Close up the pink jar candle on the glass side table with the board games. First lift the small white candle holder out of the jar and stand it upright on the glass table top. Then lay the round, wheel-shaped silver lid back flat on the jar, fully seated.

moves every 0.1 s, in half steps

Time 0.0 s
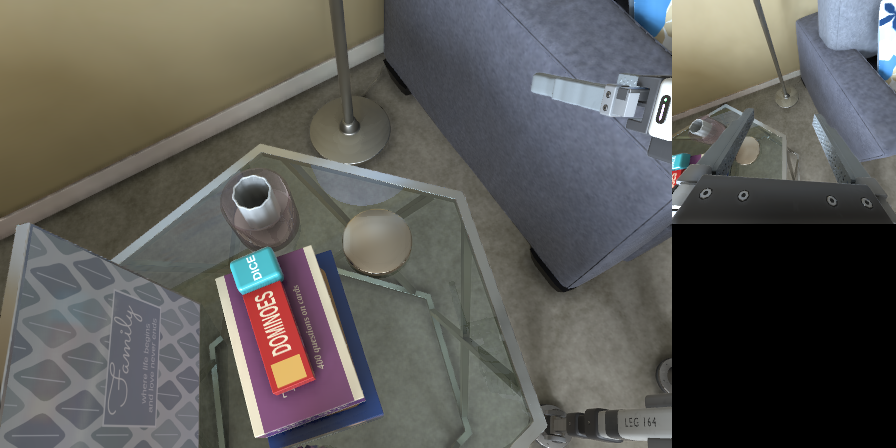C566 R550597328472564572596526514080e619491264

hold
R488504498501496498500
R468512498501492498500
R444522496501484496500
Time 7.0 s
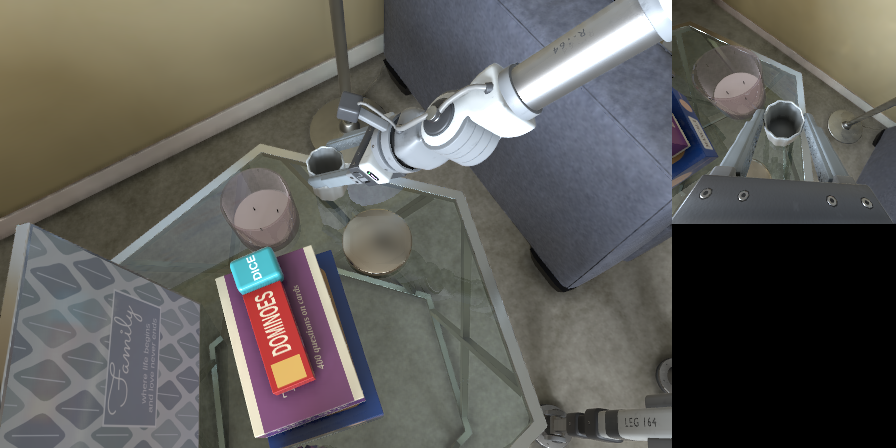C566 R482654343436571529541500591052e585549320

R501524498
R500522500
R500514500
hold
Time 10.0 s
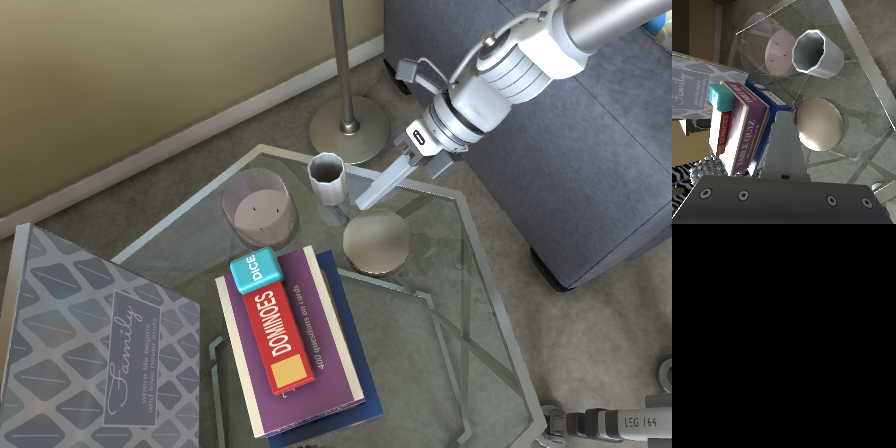C566 R496648323434570474556569545000e588539317

R517576475476506501500
R512560482483504502500e507560533
R508542486487502500500e507544523
R505522494e504522511
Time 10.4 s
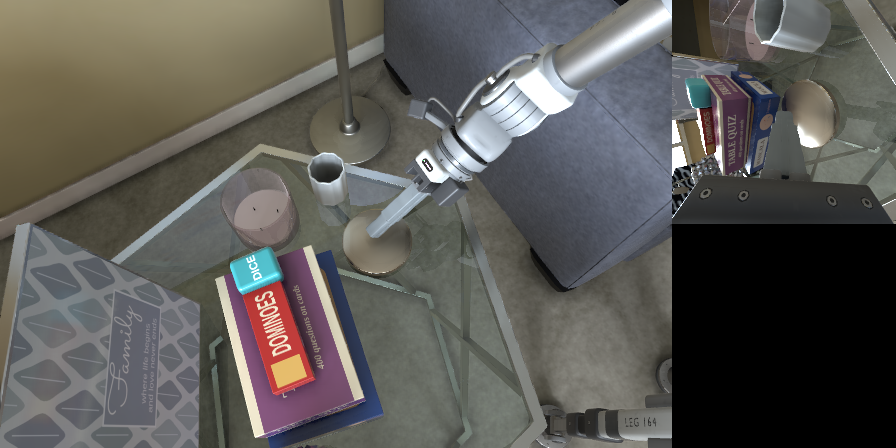C566 R500662318432565465557576531000e588551323

R502508497497500500500e500508503
hold
hold
hold
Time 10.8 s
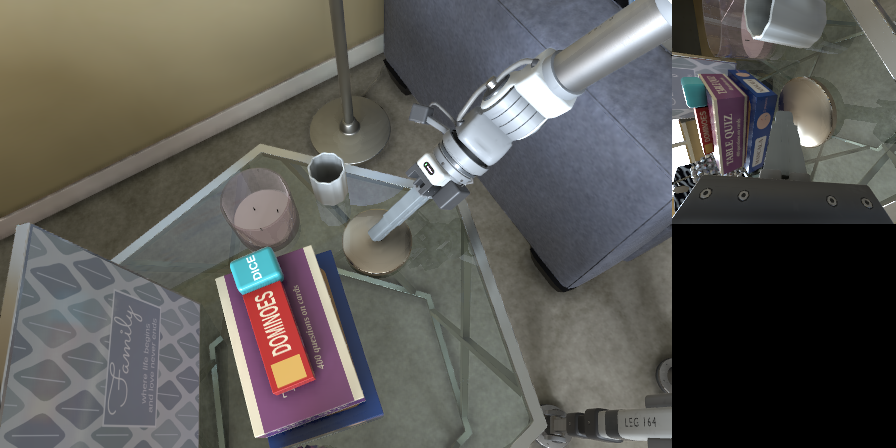C566 R500663318432564464557577530000e588552324

R499510502
R499518502
R500524500
R503520500
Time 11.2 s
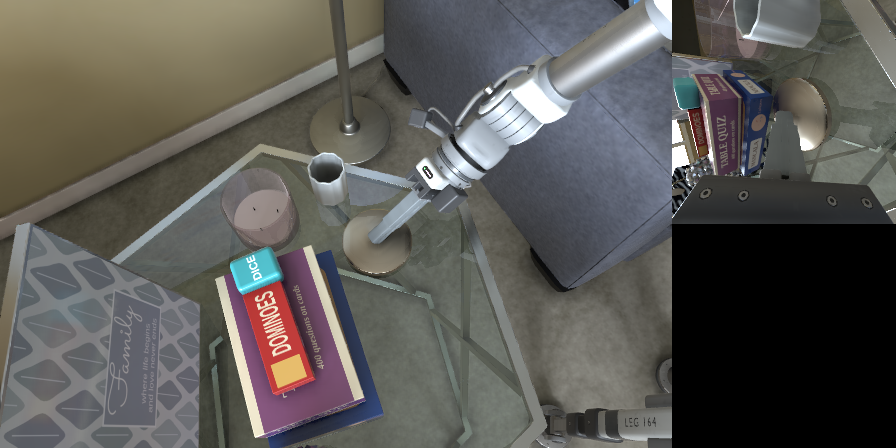C566 R500667318432564464557577530000e588555324

R517514501
R534506502
R549506503
R553506501
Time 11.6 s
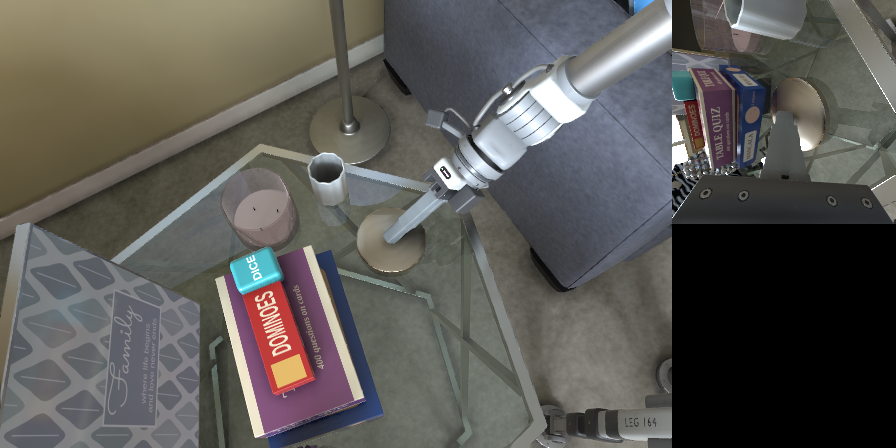C566 R505667318432564464556577530000e592554326

R556506501
R557506499
R557506499
R556506501e539490516
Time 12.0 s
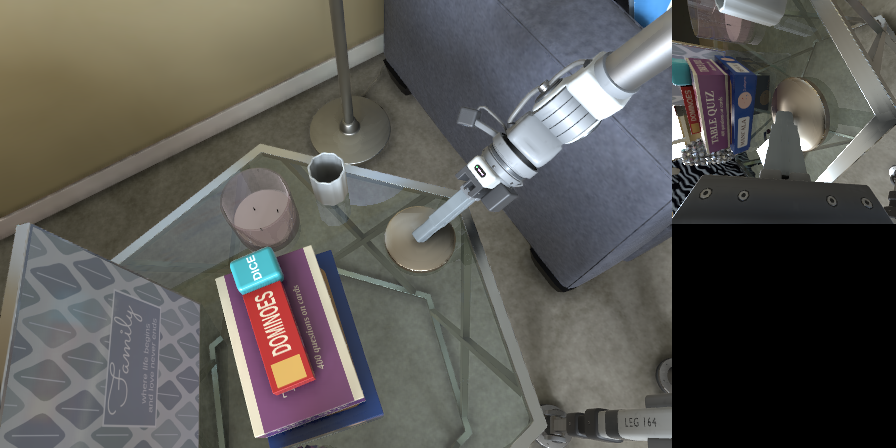C566 R517667318432563464556577530000e598552329

R557508502
R556508501
R550508502
R543508501
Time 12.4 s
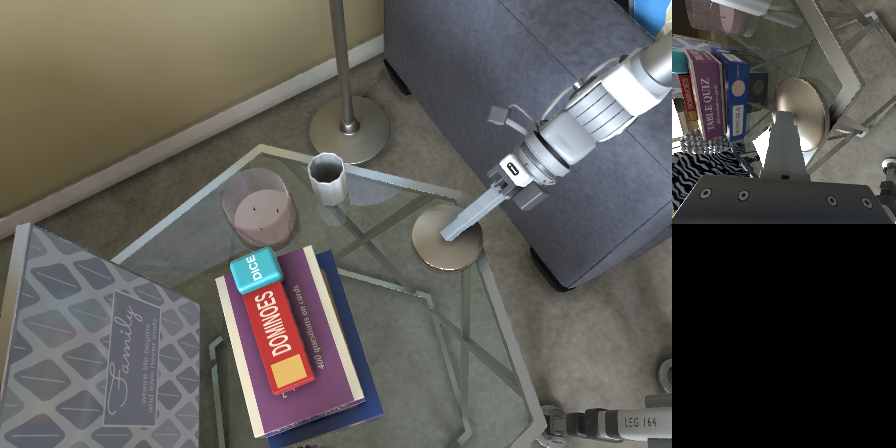C566 R527667319431563464556578530000e606550332

R527508501
hold
hold
R504496501500504503500
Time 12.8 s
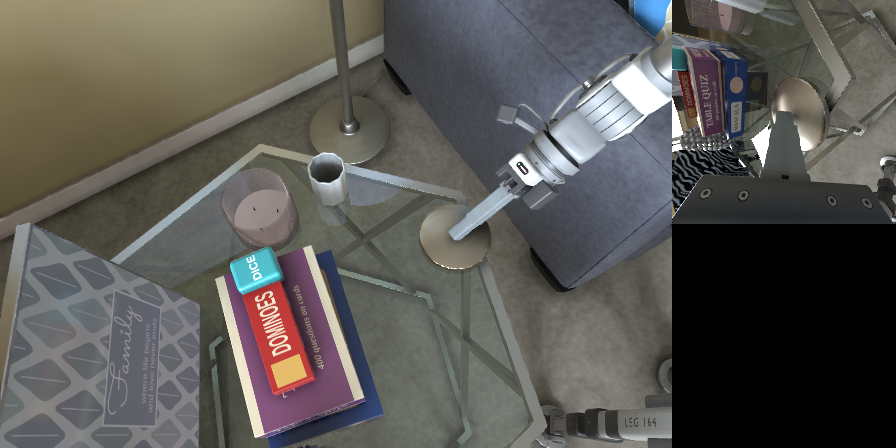C566 R529667319431563464556578530000e608550332

R506486499499508507510
R511482499496514515506
R517486498497518520504
R524494499496520525500
